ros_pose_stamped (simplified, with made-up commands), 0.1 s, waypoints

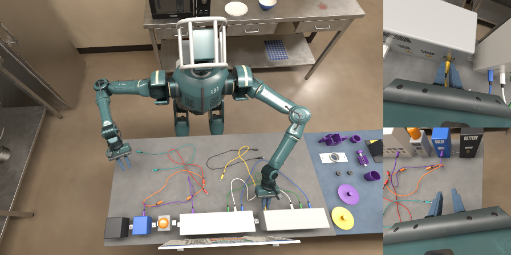R 411 -413 171, 61 19 -77, 29 -96 0, 22. L 634 296 56, 67 -2 -74, 0 -100 3, 11. Base. Camera 703 -68 1159, -45 1 -89, 6 100 -2
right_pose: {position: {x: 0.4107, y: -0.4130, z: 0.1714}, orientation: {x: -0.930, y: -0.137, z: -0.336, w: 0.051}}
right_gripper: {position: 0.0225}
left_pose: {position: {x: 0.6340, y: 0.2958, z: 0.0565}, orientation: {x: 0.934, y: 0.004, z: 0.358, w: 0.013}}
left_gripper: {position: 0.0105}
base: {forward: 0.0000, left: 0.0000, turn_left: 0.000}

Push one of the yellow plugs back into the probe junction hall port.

right_pose: {position: {x: 0.4118, y: -0.4128, z: 0.1712}, orientation: {x: -0.931, y: -0.137, z: -0.335, w: 0.051}}
left_pose: {position: {x: 0.6395, y: 0.2959, z: 0.0587}, orientation: {x: 0.930, y: 0.007, z: 0.367, w: 0.011}}
left_gripper: {position: 0.0000}
base: {forward: 0.0002, left: 0.0007, turn_left: 0.000}
